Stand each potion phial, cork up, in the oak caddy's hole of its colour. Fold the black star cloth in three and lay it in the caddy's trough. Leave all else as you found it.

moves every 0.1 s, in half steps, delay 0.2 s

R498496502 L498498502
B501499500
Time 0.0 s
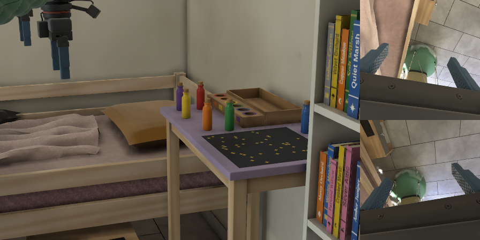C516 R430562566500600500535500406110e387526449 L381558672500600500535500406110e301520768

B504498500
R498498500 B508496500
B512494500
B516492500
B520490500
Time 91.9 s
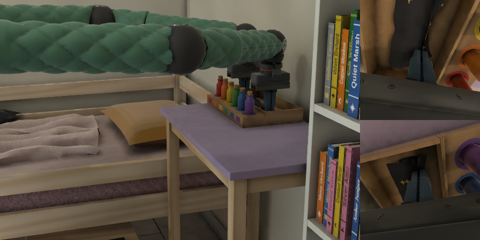C516 R569614659500600500404500472002e496544554 L555614707500600500404500472002e428545724

hold
hold
hold
hold
hold
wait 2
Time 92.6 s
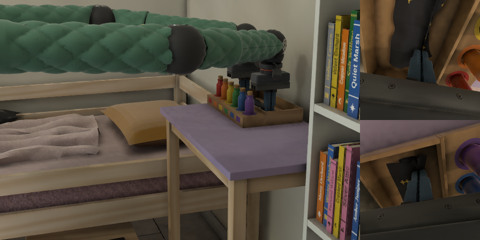C516 R569614659500600500404500472002e496544554 L555614707500600500404500472002e428545724

hold
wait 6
R498498498500500500526 L498496498500500500526
hold
hold
hold
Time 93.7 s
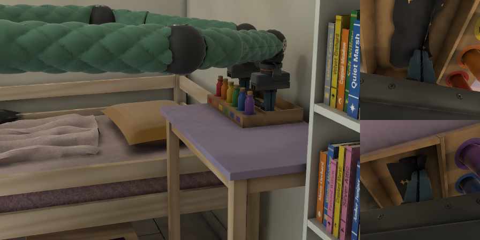C516 R569614659500600500404500472002e496544554 L555614707500600500404500472002e428545724

hold
hold
R498494498
R498486498 L498486498
R498474498 L498474498
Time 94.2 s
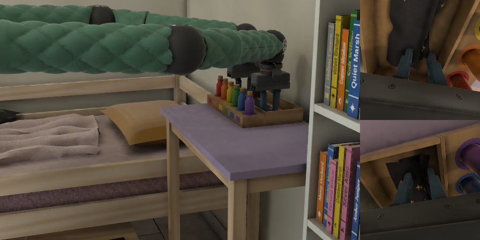C516 R569614659500600500404500472028e496545554 L555614707500600500404500472028e428545724

R498462498 L498460498
R496454498 L498452498
R496444498 L498444498
R498436496 L498438498e520482476
R500444496 L496446498e520482478
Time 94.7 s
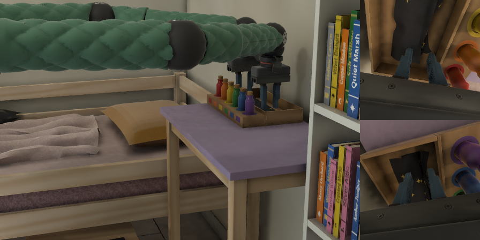C516 R569608659500600500404500472028e497541553 L555608707501600500404500472028e428542724

R498462498 L498458498
R498478500 L498478498
hold
hold
hold
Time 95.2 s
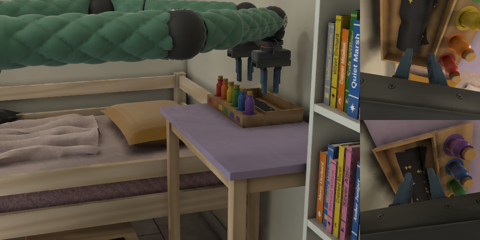C516 R569596659500600500404500472028e497536553 L555596707500600500404500472028e427536725

hold
hold
hold
L498494498
hold
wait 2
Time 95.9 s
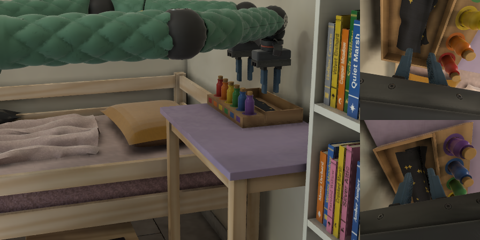C516 R569596659500600500404500472028e497536553 L555596707500600500404500472028e427536725

hold
R500508498 L500508498
R504522498 L504524500
R510542501 L510542501
R512552503 L512552501
R510550503 L510550501
R506540499 L506540501502500500500
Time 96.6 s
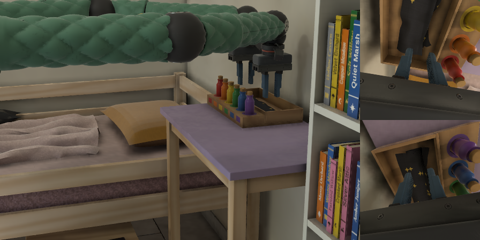C516 R570601660500600500404500472028e496538555 L556601708500600500404500472028e429539723

R502534498 L500534498
R498532498 L498530496e523528466
R496530500 L498528498e523524466
R498522498 L500522498
R498510498 L498512498
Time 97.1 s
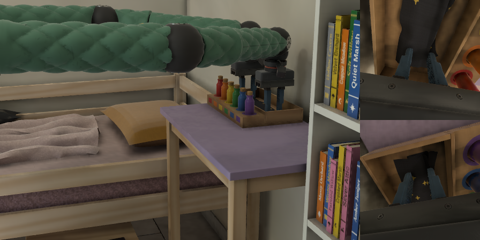C516 R572613660500600500404500472028e496545558 L558613708500600500404500472028e431545720

hold
hold
hold
hold
hold
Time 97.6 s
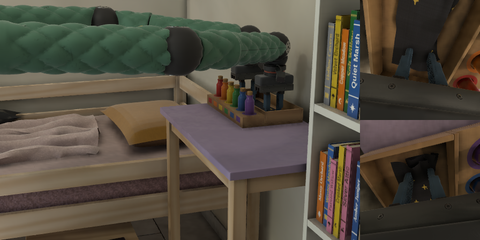C516 R572616661500600500404500472028e495546559 L558616708500600500404500472028e431546720

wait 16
R498504498502500500523 L498504498500500500523
hold
hold
L496504498
R496498496 L494500497
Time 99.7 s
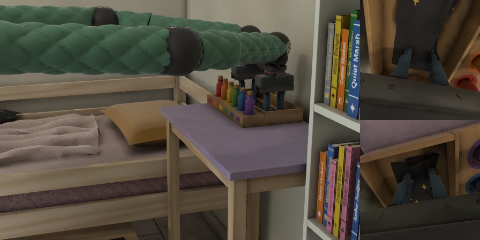C516 R572616661500600501404500472042e495546559 L558616708500600500404500472042e431546719

R496486496 L494488497
R496470496 L496472498
R496452498 L496452498
R496442498 L496440496
R496438498 L496436498
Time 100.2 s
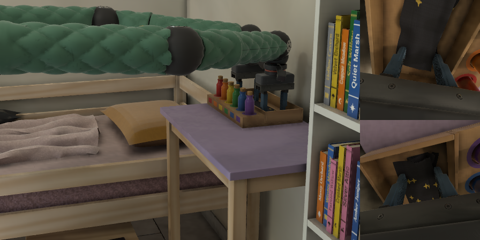C516 R572614660500600501404500472051e496545558 L558614708500600500404500472051e431545720

R498432498 L498430498e522476472
R500414498 L498416498e522470472
R494400497 L494398497e514462477
R483396492 L482398494e509464487
R463412487 L463410489e496474506
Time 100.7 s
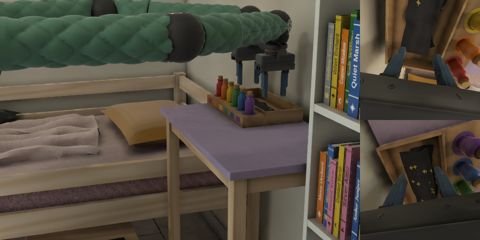C516 R572597661500600501404500472051e496537557 L558597708500600500404500472051e430537721

R436432478 L436432478e473482534
R410464472 L412464472e458494551
R402474470 L402474472e449498556
R402476472 L402476470e452504550
R404480470 L404480470e454504544
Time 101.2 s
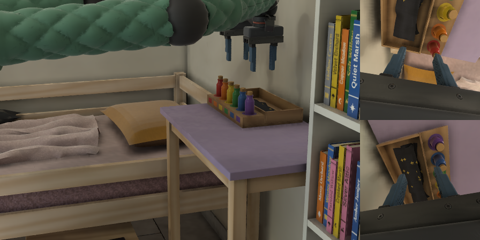C516 R560578657501600501404501472051e498527544 L545578705501600501404501472051e420527732

R416482473 L416482473e463500533
R437488481 L438486479
R463492489 L463490487
R482496494 L485496493
hold
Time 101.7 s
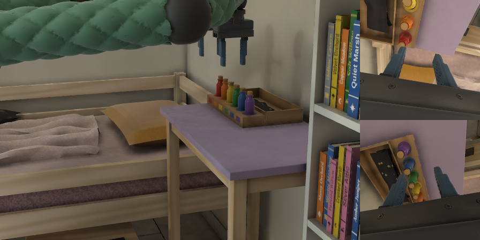C516 R538573650501600501404501472051e499524529 L524573698501600501404501472051e405524745

hold
hold
hold
hold
hold
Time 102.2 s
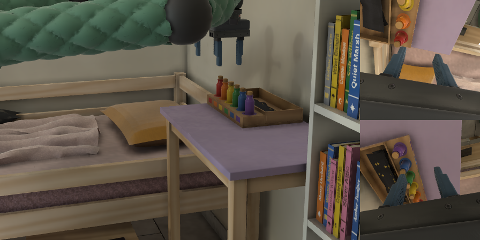C516 R536573650500600501404500472051e499524528 L522573698500600500404500472051e404525746

L498498498
hold
hold
hold
hold
hold
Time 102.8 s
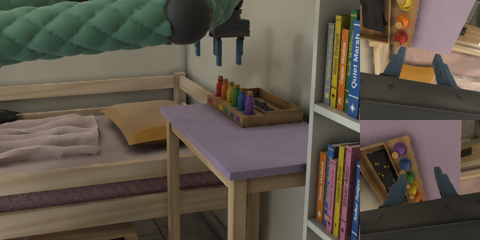C516 R536573650500600501404500472051e499524528 L522573698500600500404500472051e404525746

hold
hold
hold
hold
hold
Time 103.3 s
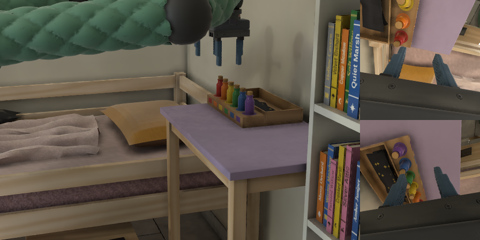C516 R536573650500600501404500472051e499524528 L522573698500600500404500472051e404525746

done
